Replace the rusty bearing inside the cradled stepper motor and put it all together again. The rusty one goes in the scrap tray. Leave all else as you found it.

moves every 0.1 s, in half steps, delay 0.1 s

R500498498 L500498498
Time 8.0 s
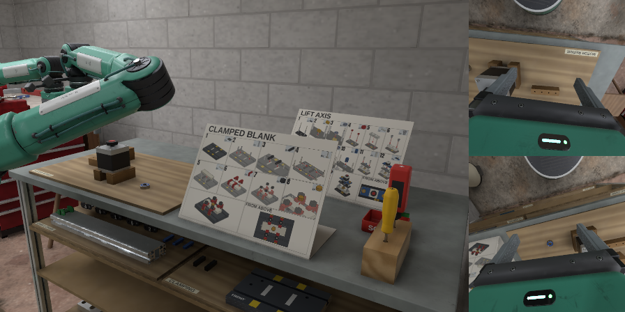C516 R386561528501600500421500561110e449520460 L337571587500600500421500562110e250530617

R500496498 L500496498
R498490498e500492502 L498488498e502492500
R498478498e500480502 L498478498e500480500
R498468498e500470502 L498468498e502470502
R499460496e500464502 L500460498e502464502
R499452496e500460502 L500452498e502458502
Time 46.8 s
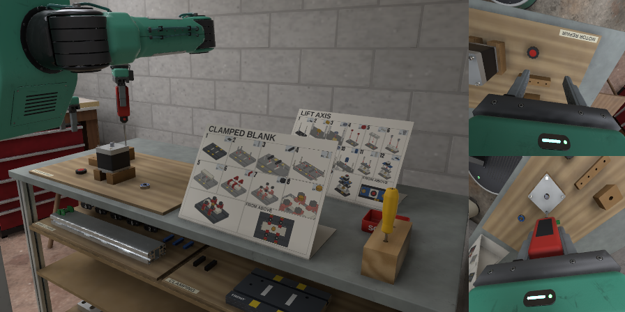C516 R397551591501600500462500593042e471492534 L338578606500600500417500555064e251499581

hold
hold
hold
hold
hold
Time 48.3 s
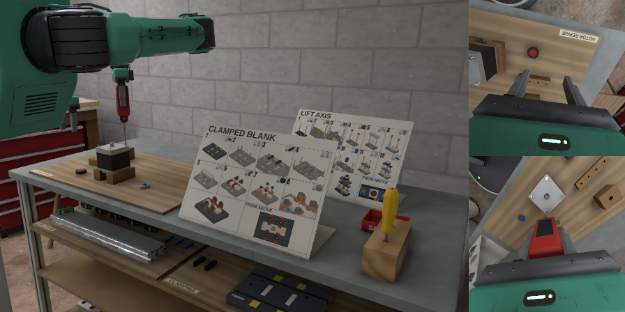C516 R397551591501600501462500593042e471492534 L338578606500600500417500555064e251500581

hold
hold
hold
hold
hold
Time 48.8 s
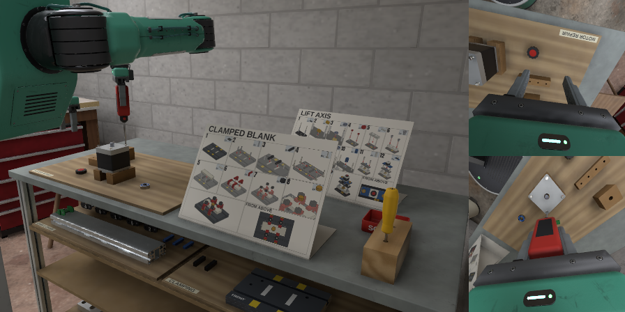C516 R397551591501600501462500593042e471492534 L338578606500600500417500555064e251500581

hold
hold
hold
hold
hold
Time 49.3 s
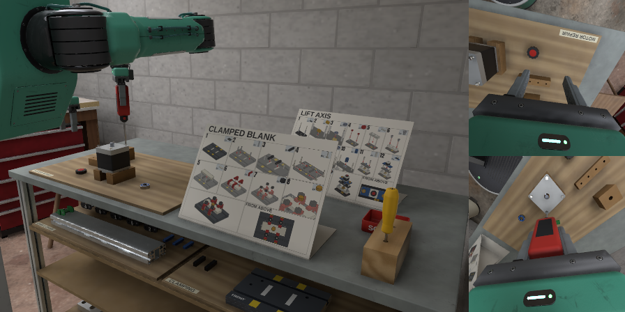C516 R397551591501600501462500593042e471492534 L338578606500600500417500555064e251500582

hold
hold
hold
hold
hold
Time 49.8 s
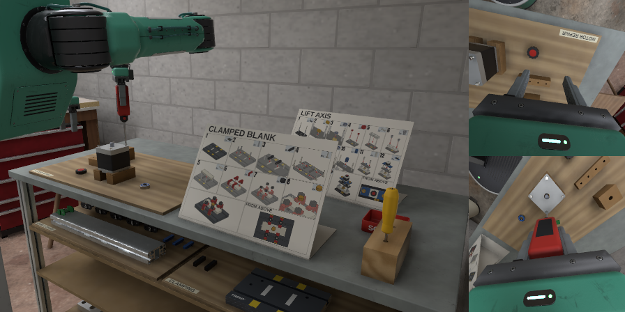C516 R397551591501600501462500593042e471492534 L338578606500600500417500555064e251500582

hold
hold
R503492495 L502498500500500500540
R505464495500502500500
R518442482500506500500 L502498498
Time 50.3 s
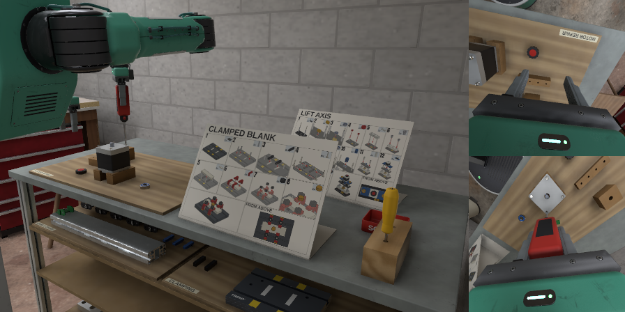C516 R397548591501600500462500593042e472490534 L339578607500600500417501555090e251500581

R534440462500514500500
R556458438500522500500
R573478424500530500500
R583490420500532500500
R583492420500534500500 L503500497
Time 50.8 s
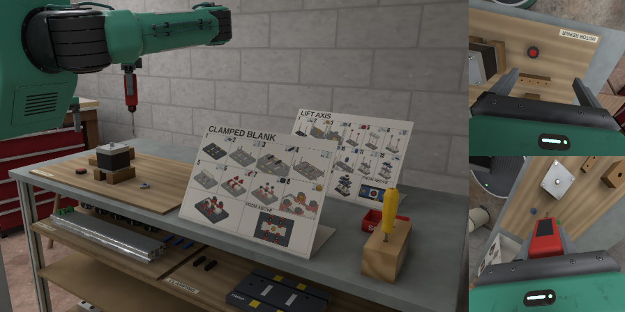C516 R412540576500600501483499598042e488486521 L339578606501600500417501555104e251499581

R581490421498534498500e571490421 L513496493
R580488419498534498500 L528492486
R582488418500534500500 L554494474
R582490418500532500500 L576500463
R584490418498534500500 L591502457
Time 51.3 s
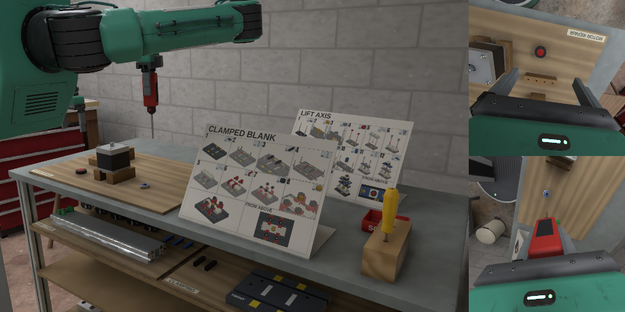C516 R436537554500600501516499599042e506485497 L351577601500600500417500555104e259500586

R584490418498534500500 L595502458e590504537
R584490418500534498500 L595502456e594500535
R581490421500534498500 L591502457
R578490419500534498500e527506381 L589502458
R578488419498534500500 L587504460
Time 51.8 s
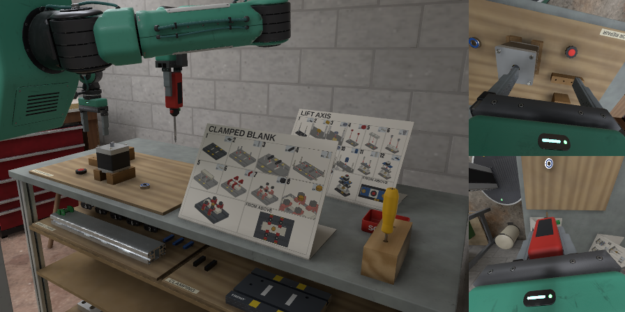C516 R456536536501600500543499590042e518487466 L373578592500600500417500555104e282501594

R581488421498534500500 L572516466
R581490421500534500500 L552530474
R579490421500532498500 L526542486
R577488421500532498500 L505546495
R575488422498534498500 L496546499
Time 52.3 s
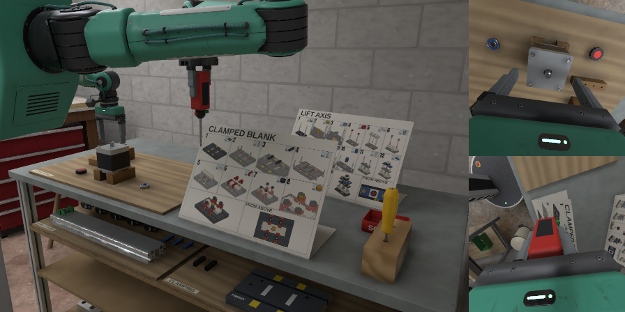C516 R480533513500600500570500571042e518492432 L386587586500600500416500555104e296507596

R577488421498534498500 L494542499
R579488421500534498500 L496524499502500500500
R581488421500534498500 L498508500
R579488421500534500500
R579488421500532500500e459528427
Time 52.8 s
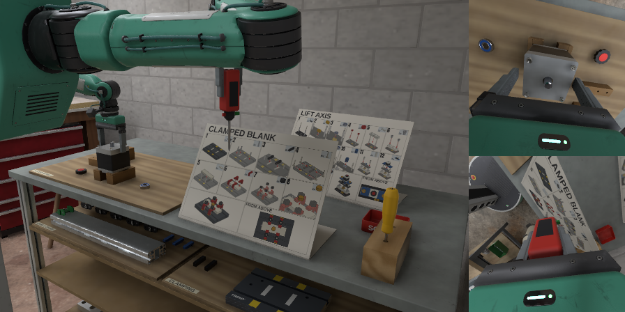C516 R499531495500600500587500549042e509498404 L386592586500600500416500555104e297510596

R577488423500532498500
R578488425498534498500
R580490425498534498500
R582492428500534500500e467490454
R588498433500534498500e473468461
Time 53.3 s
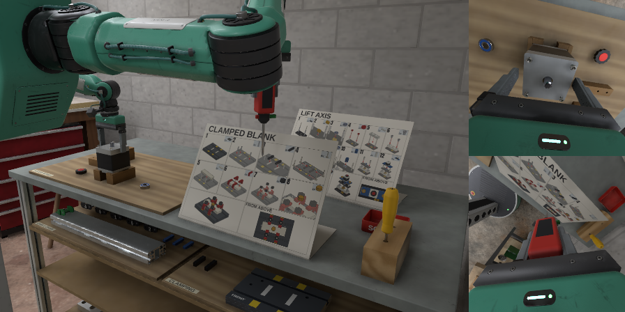C516 R521530475499600500598501520042e499503388 L386592586500600500416500555104e296510596

R593502440500532498500e482464475
R598510452500532498500e497480495 L496500499
R602514463500532498500e508490508
R604524471500532498500e519494520
R606528479500530498500e525496529
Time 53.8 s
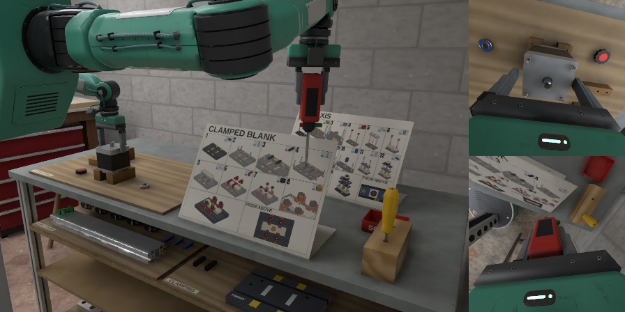C516 R548534463499600500600501490042e498498385 L386592586500600500416500555104e296510596

R605532483500530498500e531496538
R604532487500530498500e535498548
R604534487500528498500
R604534489500528498500
R604534489500528498500
